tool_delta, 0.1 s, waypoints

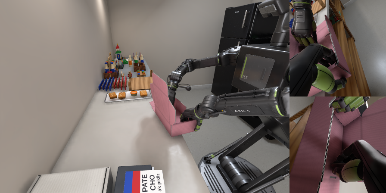R 95 453 710, -44 90 3, -10 -2 -99, 0, tips 14 42 124, 20 54 125, 4 53 125, -12 53 120, -28 54 108. L 220 448 555, 4 99 10, 30 8 -95, 34, tips 16 -24 124, 21 -72 125, 4 -74 125, -12 -75 122, -28 -72 109. Base. Camera 1312, -2 44 90, 100 5 0

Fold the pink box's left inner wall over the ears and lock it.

R506497515502501499501t506536480i499480491m501491496r500497498l500500500 L498506502500500500487t500493499i500508499m500506500r500502500l500504500 B500500500
